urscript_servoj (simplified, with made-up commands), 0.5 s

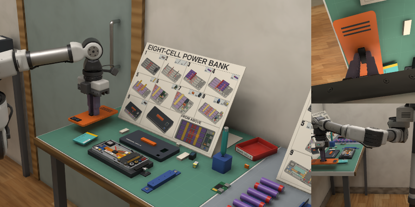R joints -86 98 80 102 79 98 144, 648 275 905, 0 -1 -100, 32 -95 1, 15. Torso joints 538. Base. Camera 132 -912 1466, 51 77 -38, 84 -53 3
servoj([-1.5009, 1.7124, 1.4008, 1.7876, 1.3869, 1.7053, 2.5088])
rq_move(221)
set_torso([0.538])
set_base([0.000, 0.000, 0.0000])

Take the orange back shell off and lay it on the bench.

servoj([-1.5083, 1.6643, 1.4581, 1.7960, 1.4546, 1.6586, 2.5747])
rq_move(255)
set_base([0.000, 0.000, -0.0001])
